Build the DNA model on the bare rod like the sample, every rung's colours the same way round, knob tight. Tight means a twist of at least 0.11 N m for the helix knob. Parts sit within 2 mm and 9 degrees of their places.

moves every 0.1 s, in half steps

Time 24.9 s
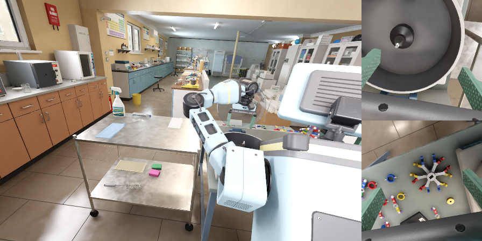C523 R669583384501600500403501523110e739549361 L591586443500600501403500523110e522552416

hold
R500494500e498516518 L500494500e503512508
R500480498e492534543 L500480498e509528521
R500466500e483538557 L500464500e513528524
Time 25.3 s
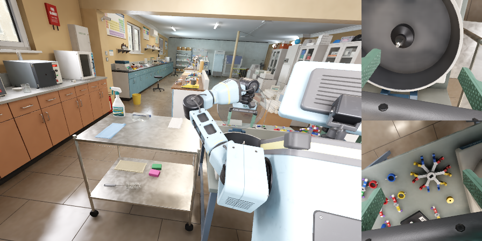C523 R669579384501600500403501522110e739552366 L591583442500600501403500524110e522555418

R502454502e479524551 L500452500e519516522
R502448500e483490526 L500446500e518496514
R500448500e490464503 L502450500e513472504
R500456498e495456495 L500458500e504464497
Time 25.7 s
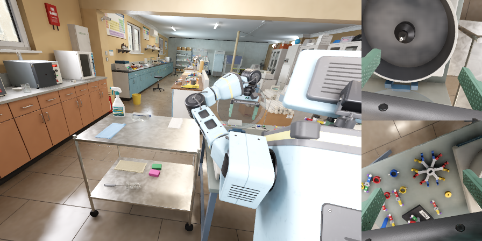C523 R669569384500600500403500523110e736551372 L591573443500600501403500523110e526554421

R500470500e501462494 L500470500e499464496
R500486502e503478494 Le495478497
hold
hold
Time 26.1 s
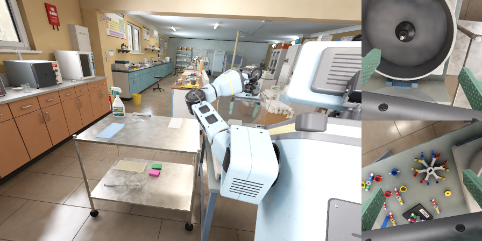C523 R669566384500600500403501523110e736546371 L591570443500600501403500523110e526549420

hold
R500498500 L500498500
R500500500500500500460
R509508505498512500460e510496486
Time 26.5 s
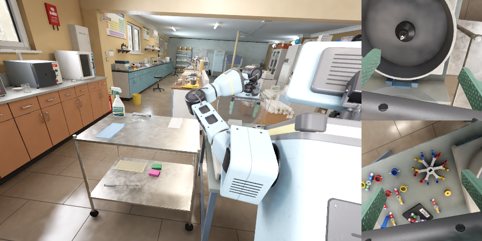C523 R669566384500600500403501523099e736546371 L591569443500600501403500523110e526549420

R517520510494526501460e522492471
R528530514490542503460e534488453
R535538518489554506460e541488442
R539542519489560510473e541500442
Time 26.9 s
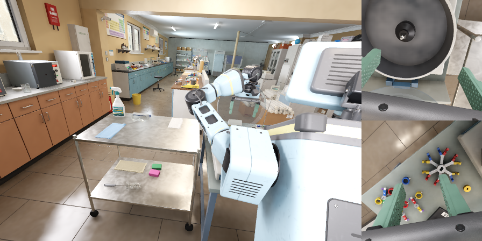C523 R674572387498600494413501549048e742544362 L591569443500600501403500523110e526549420

R539542521491560509500e536520455
R539542523491560509500e531528461
R537544523491560511500
R535542523494560513500
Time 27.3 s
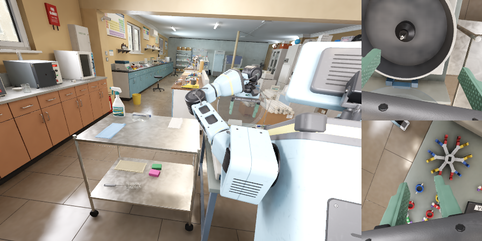C523 R683582392485598490448500585036e750550353 L591569443500600501403500523110e526549420

R533540524494560513500
R532538526496560513500
R532538528498560512500
R532538530498560514500
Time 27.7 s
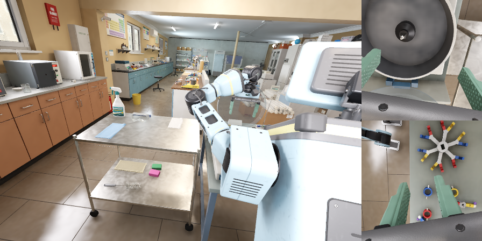C523 R690591398472596497490500600036e755557344 L591569443500600501403500523110e526549420

R532538530500562514500
R530536530502562514500
R530536530504560514500
R530536530506560511500
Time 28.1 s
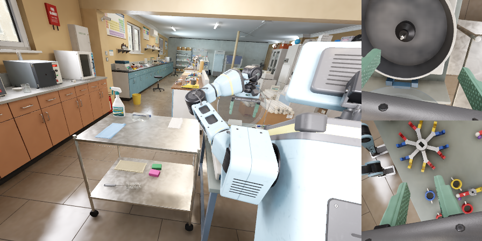C523 R696598403465593511530500595036e758562335 L591569443500600501403500523110e526549420

R533536532508560511500
R533534534508560511500
R535536534508560511500
R535538536512560511500
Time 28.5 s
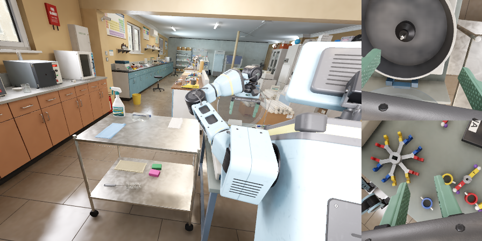C523 R704607412468588534572500569036e760566327 L591569443500600501403500523110e526549420

R537540535513562508500
R539542535513562506500
R541544537513560506500e501504492
R546546538515560506500e498508500
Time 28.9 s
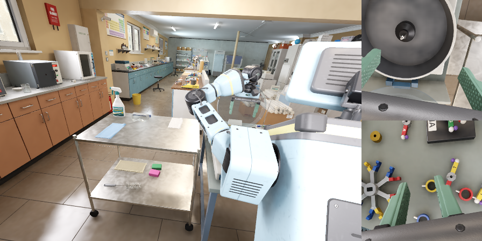C523 R712616419483583554595499531036e761569323 L591569443500600501403500523110e526549420

R548548538515560504500
R547554536514558502500
R547558536514556500500
R538556529512544498500
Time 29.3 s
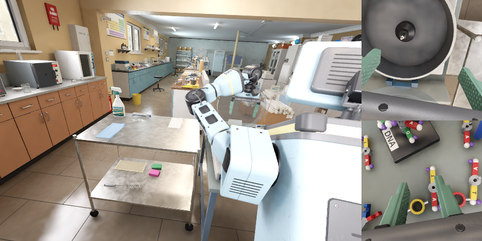C523 R722628427506576564599500490036e760573326 L591569443500600501403500523110e526549420

R529552520508532497500
R518534512504518497500
R507514505
R502502502502502500500
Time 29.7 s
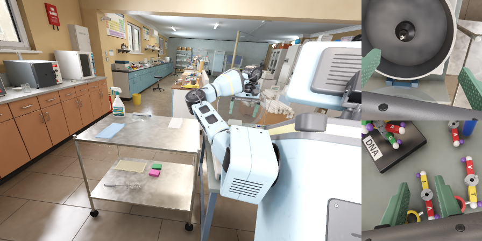C523 R725634429514574565598499479036e759577330 L591569443500600501403500523110e526549420

R500500500
hold
R500500500
R500518500
R500540500498498500500
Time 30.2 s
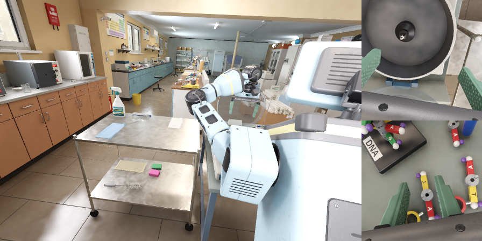C523 R725635429515574566598500479036e759578330 L591569443500600501403500523110e526549420

R500552502e497512510
R498554502e496510515
R499546504e496514513
R500542502
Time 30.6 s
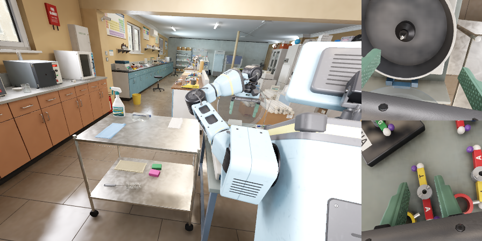C523 R725646430514575565598500480036e758580333 L591569443500600501403500523110e526549420

R500532502
R500522502
R500514502
R500508502
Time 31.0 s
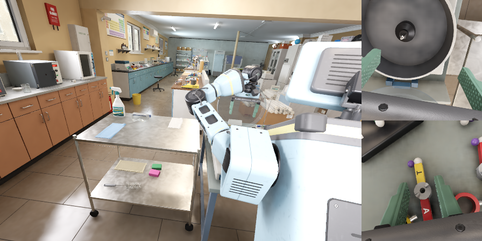C523 R725652430514575565598500480036e758583334 L591569443500600501403500523110e526549420

hold
R500500500
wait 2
R500500500500500500464
hold
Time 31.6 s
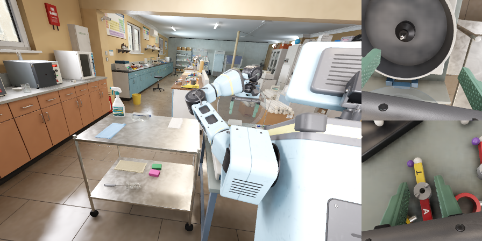C523 R725652430514575565598500480036e758583334 L591569443500600501403500523110e526549420

hold
hold
R500490498
R499462494
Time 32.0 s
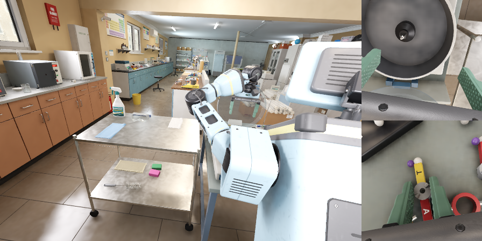C523 R725651430514575565598500480023e758583334 L591569443500600501403500523110e526549420

R499432492498506502500
R497414490492526503500
R490414489483540506500e495468537
R480428487467542512500e490464558
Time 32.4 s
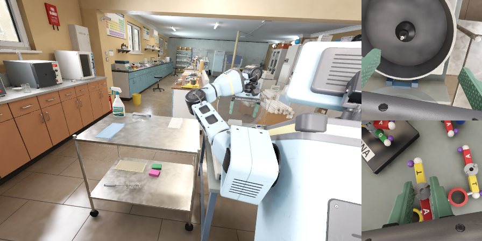C523 R724637429520577560595500468023e758577335 L591569443500600501403500523110e526549420

R474442485460538520500e483464567
R467448480459536524500e480472563
R467452480465532523500e484476547
R471462482474524520500
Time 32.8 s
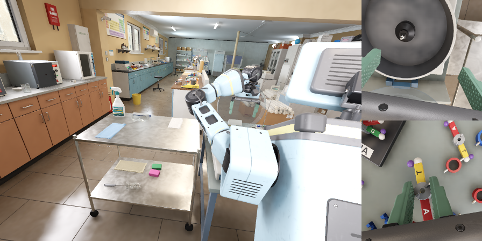C523 R718623424520594528581500441023e755571347 L591569443500600501403500523110e526549420

R480474487484516512500
R489488493
R496496499498504502500
R500500500500502500500
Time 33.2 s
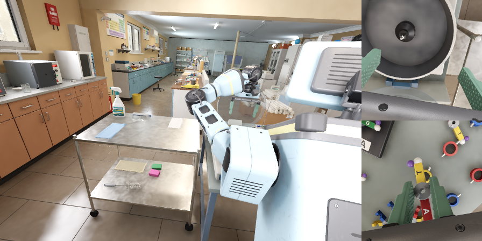C523 R715620423517597520576500435023e753569350 L591569443500600501403500523110e526549420

R502500500500500500500
R500500502
B500497500
B499493500
